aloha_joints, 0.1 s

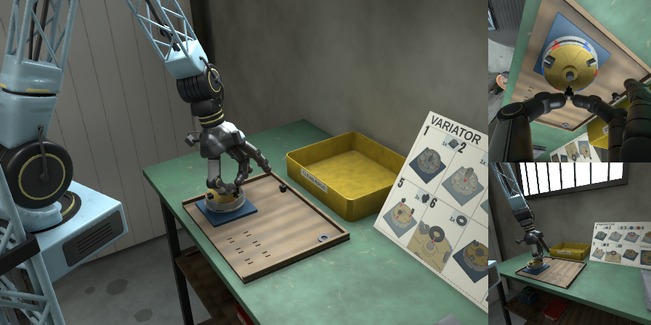R joints 5 19 -8 139 -33 20 12, 478 -161 84, 4 -24 -97, 100 10 2, 9, tips 0 -18 158, 30 104 172, 0 14 160, -30 104 171. Torso joints 465. Camera -338 -911 759, 66 58 -48, 62 -78 -9
[0.091, 0.336, -0.146, 2.422, -0.574, 0.345, 0.218, 0.06, 0.000, -0.018, 0.158, 0.030, 0.104, 0.172, 0.000, 0.014, 0.160, -0.030, 0.104, 0.171, 0.465]

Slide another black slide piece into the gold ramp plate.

[0.085, 0.344, -0.154, 2.424, -0.583, 0.335, 0.225, 0.00, 0.000, -0.016, 0.157, 0.030, 0.103, 0.172, 0.000, 0.011, 0.159, -0.030, 0.103, 0.172, 0.465]
